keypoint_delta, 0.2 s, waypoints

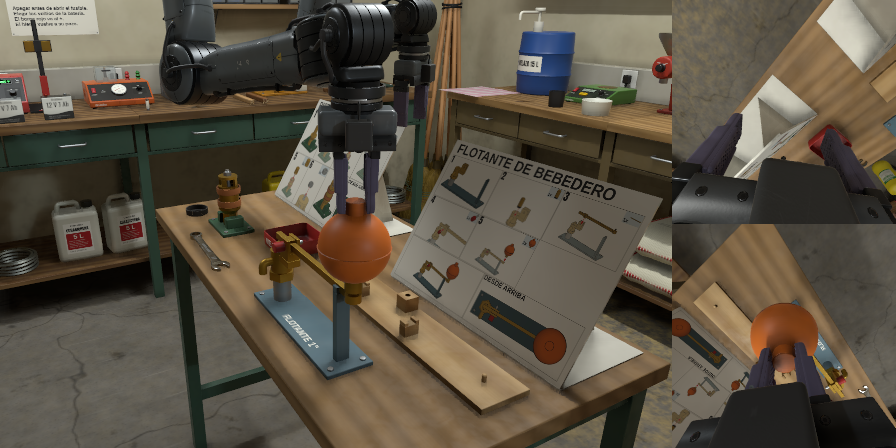R 26 239 701, 0 100 0, -100 0 -5, 26. L 165 227 1247, 0 100 0, -51 0 -86, 94. Base. Camera 510, 0 36 93, 100 0 0

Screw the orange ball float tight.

R500500500471500490525500510 L500500500 B500500500
